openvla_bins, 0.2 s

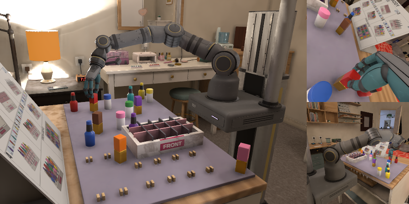R -244 -34 1002, -2 95 32, -37 29 -88, 21, tips 13 26 105, 19 60 108, 2 60 108. Base. Camera 377, 2 -95 -32

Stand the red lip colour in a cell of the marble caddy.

139 119 113 128 120 125 20 128 128 128 128 128 128 128 128 128 128 128 128
